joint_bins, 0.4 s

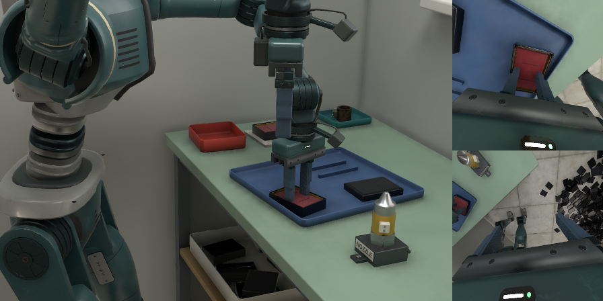R joints -23 135 28 111 -52 74 -144, 399 -283 1172, 0 0 -100, 0 -100 0, 110. L joints 88 25 -116 96 85 -63 -153, 440 95 885, 1 0 -100, -71 -70 0, 33. Torso joints 473. Base. Camera 383 -1337 1514, -6 93 -35, 100 7 1

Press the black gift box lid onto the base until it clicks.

127 128 127 130 127 126 129 255 136 135 137 114 144 119 151 180 131 128 128 128
